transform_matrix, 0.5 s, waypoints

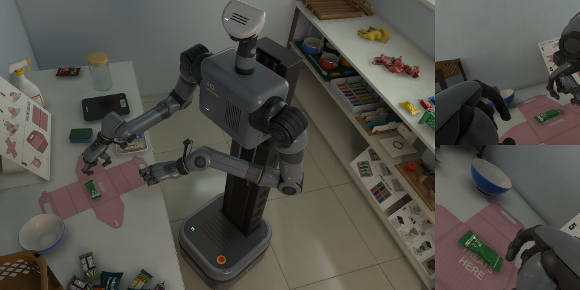R 497 -316 64, 1 0 -100, 99 -12 1, 25, tips 17 18 107, 27 75 109, 6 44 75, -13 41 66. L 391 -97 143, 30 -48 -82, -90 15 -42, 13, tips 18 -26 107, 26 -67 109, 6 -44 75, -13 -41 67. Base. Camera 801 630 1209, -50 -47 -73, -74 67 7
right matrix: 0.118 0.993 0.006 0.497 0.993 -0.118 -0.004 -0.316 -0.004 0.006 -1.000 0.064; gripper: 0.025; thumb: 0.017 0.018 0.107; index: 0.027 0.075 0.109; middle: 0.006 0.044 0.075; ring: -0.013 0.041 0.066
left matrix: -0.327 -0.895 0.303 0.391 -0.865 0.154 -0.478 -0.097 0.381 -0.419 -0.824 0.143; gripper: 0.013; thumb: 0.018 -0.026 0.107; index: 0.026 -0.067 0.109; middle: 0.006 -0.044 0.075; ring: -0.013 -0.041 0.067
base: 0.000 0.000 0.000

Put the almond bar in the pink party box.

right matrix: -0.438 0.899 -0.002 0.371 0.899 0.438 -0.005 -0.388 -0.004 -0.004 -1.000 0.073; thumb: 0.017 0.017 0.107; index: 0.026 0.075 0.109; ring: -0.013 0.041 0.067
left matrix: -0.326 -0.895 0.304 0.391 -0.865 0.153 -0.477 -0.096 0.381 -0.419 -0.825 0.143; thumb: 0.017 -0.026 0.107; index: 0.026 -0.066 0.109; ring: -0.013 -0.040 0.067
